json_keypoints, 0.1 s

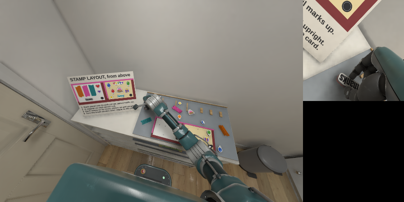R 512 149 59, 1 0 -100, 85 53 1, 7, tips 15 31 124, 16 61 125, 7 45 63, -10 42 57, -22 42 52. Base. Head 14 54. Camera 124 18 696, 57 14 -81, 24 -97 0
{"arm": {"points": [511.0, 148.6, 179.2, 500.1, 141.5, 59.2, 523.3, 156.0, 59.3], "thumb": [14.8, 30.5, 123.8], "index": [15.7, 61.1, 125.2], "middle": [6.8, 44.6, 63.4], "ring": [-10.4, 41.9, 56.7], "little": [-21.9, 41.6, 51.5]}, "base": [0.0, 0.0, 0.000], "head": [0.245, 0.942]}

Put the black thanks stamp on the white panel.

{"arm": {"points": [496.1, 133.5, 192.9, 489.7, 126.7, 72.8, 503.7, 141.0, 73.0], "thumb": [15.5, 38.0, 122.0], "index": [16.7, 53.1, 123.2], "middle": [6.8, 44.7, 63.3], "ring": [-10.6, 42.2, 56.6], "little": [-21.8, 41.5, 50.6]}, "base": [-0.1, 0.0, 0.000]}
